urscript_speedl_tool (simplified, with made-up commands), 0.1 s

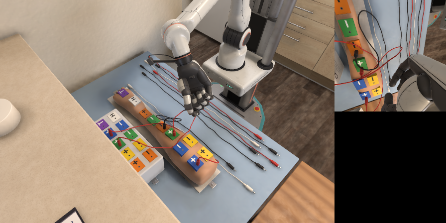R 75 657 494, 11 38 -92, 40 83 39, 8, tips 25 46 155, 25 88 157, 9 61 105, -14 57 94, -30 56 84. Base. Camera 860, -3 79 62, 100 3 0

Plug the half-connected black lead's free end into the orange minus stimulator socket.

speedl(in_tool([-0.109, 0.000, 0.060, -0.32, -0.21, -1.24]), a=5)
rq_move(241)
set_thumb([0.000, 0.000, 0.000])
set_index([0.000, 0.000, 0.000])
set_middle([0.000, 0.000, 0.000])
set_ring([0.000, 0.000, 0.000])
set_little([0.000, 0.000, 0.000])
set_base([0.000, 0.000, 0.00])
